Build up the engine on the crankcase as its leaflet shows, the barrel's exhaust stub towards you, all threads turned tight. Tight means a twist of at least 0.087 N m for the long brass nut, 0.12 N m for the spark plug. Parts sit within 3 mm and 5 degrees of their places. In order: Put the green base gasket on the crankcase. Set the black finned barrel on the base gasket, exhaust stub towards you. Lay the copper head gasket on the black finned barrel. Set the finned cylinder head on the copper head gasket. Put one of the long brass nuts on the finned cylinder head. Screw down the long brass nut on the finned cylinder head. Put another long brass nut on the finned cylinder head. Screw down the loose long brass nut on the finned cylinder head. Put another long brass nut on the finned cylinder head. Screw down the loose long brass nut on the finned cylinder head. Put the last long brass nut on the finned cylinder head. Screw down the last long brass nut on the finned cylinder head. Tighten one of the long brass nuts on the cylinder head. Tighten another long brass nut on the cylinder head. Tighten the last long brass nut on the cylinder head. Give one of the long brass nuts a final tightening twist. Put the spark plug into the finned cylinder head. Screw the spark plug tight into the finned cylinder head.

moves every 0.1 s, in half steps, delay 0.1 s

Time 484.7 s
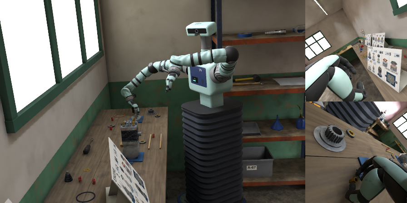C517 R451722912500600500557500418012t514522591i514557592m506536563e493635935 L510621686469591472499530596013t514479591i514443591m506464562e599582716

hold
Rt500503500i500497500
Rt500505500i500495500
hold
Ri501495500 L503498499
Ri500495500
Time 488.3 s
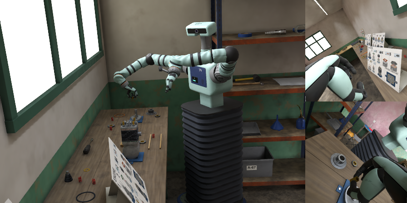C517 R448688912500600499599500484002t515528591i515547592m506537557e489616932 L510621686469591472499530596013t514479591i514443591m506464562e599582716

R498458499501464498500t500501499m500500501
R498460499501464498500
R497460497500464500500
R496460498500464500500t500502499m500500501
R498462499500462500500t501503499
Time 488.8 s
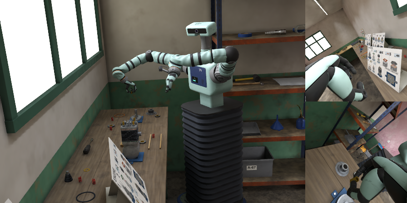C517 R447677912500600499598500519002t515527590i515547592m506537558e488609930 L510621686469591472499530595013t514479591i514443591m506464562e599582716

R498464499500462500500i501497498m499500500
R496464498500464500500t501504499m500500499
R496464498502464501500
R498464499502464501500t500504499m500500498
R498466499501464498500i500496498
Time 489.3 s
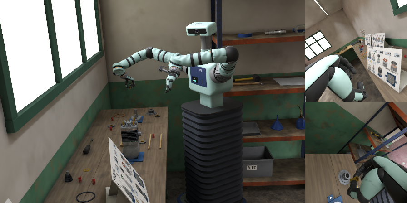C517 R446667911500600499585501553001t515528590i516547592m506537558e489603928 L510621686469591472499530596013t514479591i514443591m506464562e599582716

R498468499501464498500
R498470499500464500500t500503499
R496470498500464500500
R496470498500464500500t500502499i500497499
R498472499500464500500
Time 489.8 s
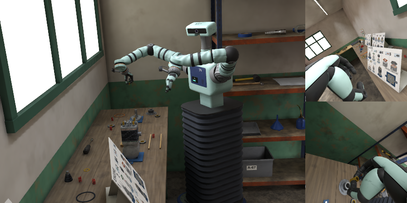C517 R444659911500600499561500579001t515528591i515547592m505537556e491597929 L510621686469591472499530596013t514479591i514443591m506464562e599582716

R498474499502462501500m500500501
R498474499502464501500
R498474499500464500500t500502500i500498499m500500502
R498478499500464500500t500501500m500500502
R498480499500464500500m500500502
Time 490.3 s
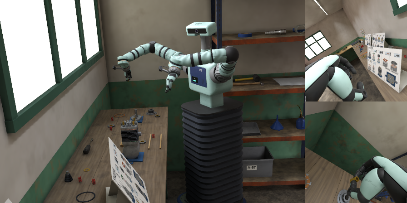C517 R443652911500600500529500596002t515528591i515547592m505537557e494593931 L510621686469591472499530596013t514479591i514443591m506464562e599582716

R498480499500464500500i500499499m500500502
R498480499500464500500m500500502
R500482500500464500500
R500484500500464500500
R500488500500468500500t500503499i500497499
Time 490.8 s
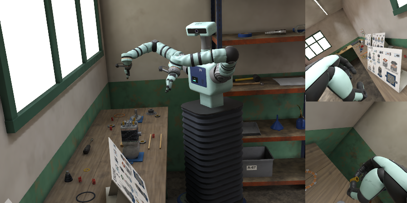C517 R442648910500600500494500600002t515527591i515547592m505537560e499592935 L510621686469591472499530596013t514479591i514443591m506464562e599582716

R500490500499476502500m500500499
R500492500499484502500m500500498
R500494500500492500500
Rt501502499
hold
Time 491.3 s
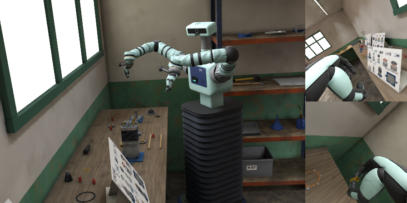C517 R441646910500600500474500596002t514528591i515547592m505537558e502592938 L511621686469591472499530596013t514479591i514443591m506464562e599582716

Ri500498499m500500501
Rt500501499
Ri500499499m500500502
R504498502
hold
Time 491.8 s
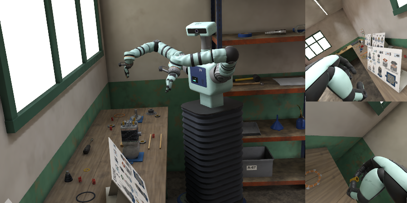C517 R441646910500600500474500597002t515527591i515547592m506536559e502592938 L510621686469591472499530596013t514479591i514443591m506464562e599582716

Rt500503499i500497499
Rt501504498i501496498m500500499
Rt501505498m500500498
R504496502t501504499m500500497
Rt500503499 B501501500
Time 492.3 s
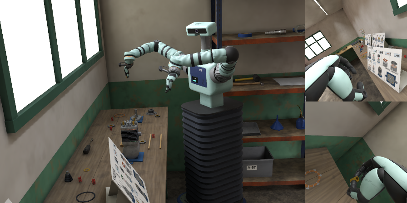C517 R441646910500600500474500597001t515528590i516546592m506537559e502592938 L510621686469591472499530596013t514479591i514443591m506464562e599582716

B502505500
Ri500497499 B505511500
B508516500
Ri500498499 B510522500
Rt500502500m500500501 B512527500
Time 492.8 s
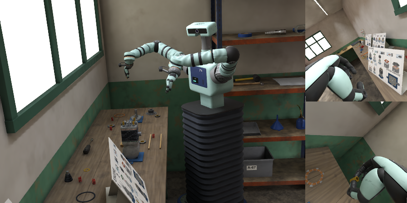C517 R442646905500600500474500597001t515528590i515547592m506536557e502592933 L511620680469591471499530595013t514479591i514443591m506464562e599582711

B515532500
Rt500501500m500500502 B517537500
Ri500498499 B519542500
Rm500500502 B521546500
Ri500499499 B523549500
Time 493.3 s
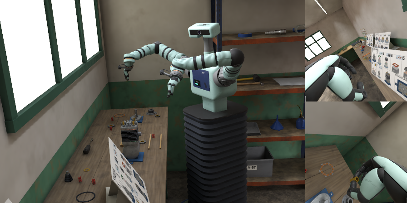C517 R443646883500600500474500597002t515527591i515547592m506536559e503592913 L512620658469591471499530595013t514479591i514443591m506464562e600582690

B524553500
Rm500500501 B525557500
Rt500502499i500498499 B527559499
Rt501503499i501497499 B528561499
Rt501504498m500500499 B529562500
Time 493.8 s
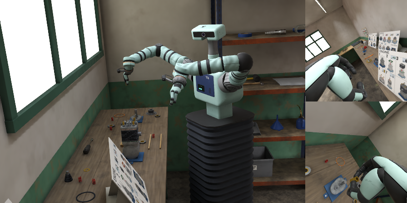C517 R445646848500600500474500597002t515527591i515547592m506536560e505592880 L514621623469591472500530595013t514479591i514443591m506464562e602582657

Rm500500498 B529564500
B530565500
Rt500502499m500500498 B530565500
R503496499 B530565500
B529564500
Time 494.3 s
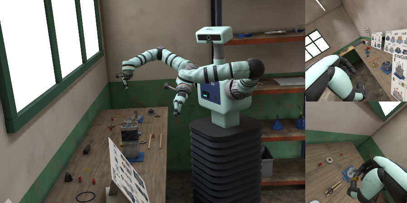C517 R447646809500600500474500597001t515528590i516547592m506536558e507592840 L515621584469591472500530596013t514479591i514443591m506464562e604582618

B528563500
Rm500500501 B528561500
Ri500498499 B527558500
B526556500
B524553500
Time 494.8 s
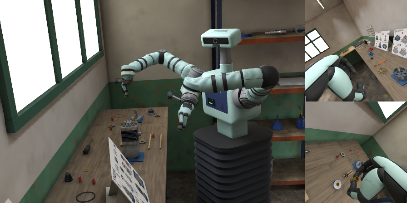C517 R449646771500600500474500597001t515528590i516547592m506536558e509592802 L518621546469591472500529596013t514479591i514443591m506464562e606582579

B523550500
B521546500
B519542499
B517537499
B515533500
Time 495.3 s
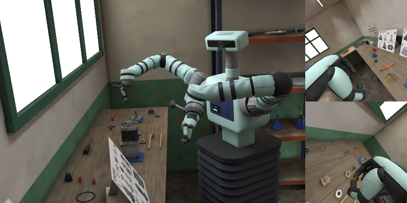C517 R450646742500600500474500597001t515528590i516547592m506536558e511592773 L519621517469591472500529596013t514479591i514443591m506464562e607582550

B513528500
B510522500
B507516500
B505511500
B503506500
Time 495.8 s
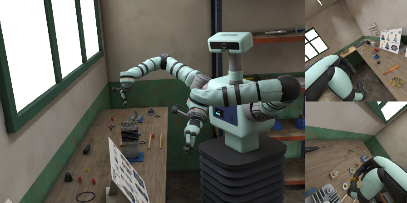C517 R451646728500600500474500597001t515528590i516547592m506536558e512592757 L519621503469591472500529596013t514479591i514443591m506464562e608582534

hold
hold
hold
hold
hold
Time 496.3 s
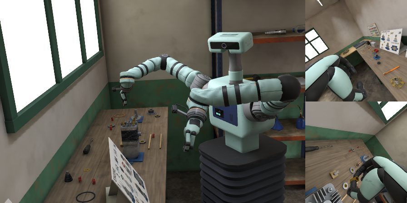C517 R451646728500600500474500597001t515528590i516547592m506536558e512592755 L519621503469591472500530595013t514479591i514443591m506464562e608582532

R503498497
R503510497
R503524497
R502544494
R502560494
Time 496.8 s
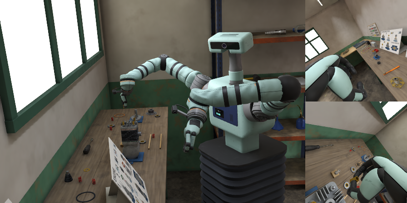C517 R451650727500600500474500597001t515528590i516547592m506536558e511593755 L519621503469591472500530596013t514479591i514443591m506464562e608582532

R502550494
R502532494
R503514497
hold
hold
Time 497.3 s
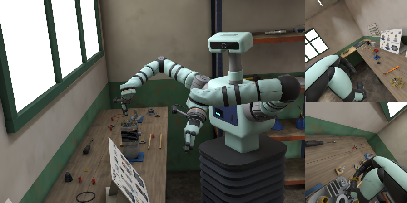C517 R451661726500600500474500597001t515528590i516547592m506536558e508595753 L519621503469591472500530596013t514479591i514443591m506464562e608582532

hold
R500502500502498501500
R498510499506498501500
R497516501509500499500
R497520501511502500500
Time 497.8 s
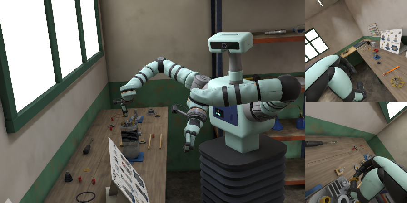C517 R450663726500600503473497596001t515528590i516547592m506536558e507595752 L519621503469591472500530596013t514479591i514443591m506464562e608582532

R500516500
R502512501
R502508501
R502506501
R502504501
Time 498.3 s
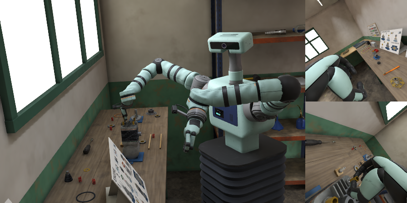C517 R450667726500600507474493596001t515528590i516547592m506536558e504597750 L519621503469591472500530596013t514479591i514443591m506464562e608582532

hold
R503500499i500497499
Ri500496498m500500499
Rt501503500
Ri501496498
Rm500501499
R503496499494500499500
